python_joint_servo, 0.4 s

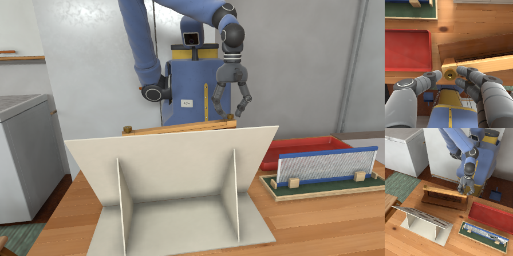R joints 151 6 -120 112 -45 48 -76, 566 125 1044, 0 0 -100, 10 -100 0, 31, tips 0 -27 177, 15 26 178, -15 26 179. Torso joints 450. Base. Camera 1411 -6 1283, -94 -1 -33, -1 100 -2
arm.servo_j([2.633, 0.110, -2.086, 1.951, -0.792, 0.844, -1.333])
arm.gripper.move(0.031)
arm.move_thumb(0.000, -0.027, 0.177)
arm.move_index(0.015, 0.026, 0.178)
arm.move_middle(-0.015, 0.026, 0.179)
torso.move(0.450)
base.move(0.000, 0.000, 0.000)

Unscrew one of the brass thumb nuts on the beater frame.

arm.servo_j([2.561, 0.138, -2.000, 1.937, -0.928, 0.822, -0.590])
arm.move_index(0.015, 0.025, 0.178)
